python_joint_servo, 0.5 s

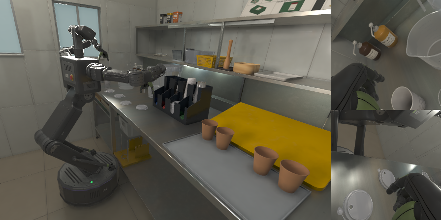R joints 94 81 -88 97 130 -97 -104, 354 -371 140, 13 8 -99, -52 86 1, 55, tips 15 -1 125, 15 95 125, 6 44 75, -10 40 66, -22 40 59. L joints 127 74 -99 93 85 -81 10, 487 450 297, 3 17 -99, -100 9 -1, 69, tips 15 12 123, 15 -101 125, 6 -43 74, -9 -41 66, -21 -39 59. Torso joints 390. Base. Camera -589 -1341 512, 72 59 -36, 65 -76 6
right.servo_j([1.639, 1.414, -1.529, 1.689, 2.266, -1.694, -1.807])
right.gripper.move(0.055)
right.move_thumb(0.015, -0.001, 0.125)
right.move_index(0.015, 0.095, 0.125)
right.move_middle(0.006, 0.044, 0.075)
right.move_ring(-0.010, 0.040, 0.066)
right.move_little(-0.022, 0.040, 0.059)
left.servo_j([2.213, 1.290, -1.722, 1.626, 1.475, -1.418, 0.175])
left.gripper.move(0.069)
left.move_thumb(0.015, 0.012, 0.123)
left.move_index(0.015, -0.101, 0.125)
left.move_middle(0.006, -0.043, 0.074)
left.move_ring(-0.009, -0.041, 0.066)
left.move_little(-0.021, -0.039, 0.059)
torso.move(0.390)
base.move(0.000, 0.000, 0.000)

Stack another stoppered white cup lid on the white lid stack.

right.servo_j([1.561, 1.299, -1.546, 1.668, 2.212, -1.808, -2.100])
right.gripper.move(0.056)
right.move_thumb(0.015, -0.002, 0.125)
right.move_index(0.015, 0.095, 0.126)
right.move_middle(0.006, 0.044, 0.074)
right.move_ring(-0.010, 0.041, 0.066)
right.move_little(-0.021, 0.040, 0.059)
left.move_thumb(0.015, 0.012, 0.124)
left.move_index(0.015, -0.105, 0.124)
left.move_middle(0.006, -0.044, 0.074)
left.move_ring(-0.009, -0.040, 0.065)
